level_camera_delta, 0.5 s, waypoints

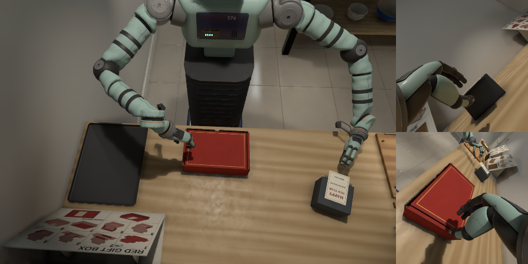R -82 916 398, -7 100 2, 97 7 -24, 30, tips 13 18 105, 18 60 106, 3 60 105. L 541 983 340, -41 58 -71, 29 82 50, 30, tips 13 -18 104, 18 -61 105, 3 -60 105. Base. Camera 1924, -2 90 44, 100 3 0

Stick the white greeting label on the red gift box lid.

R500501498500500500501t500499500i500501500m500500499 L500502497500500500499t500500501i500500500m500500500 B500500500
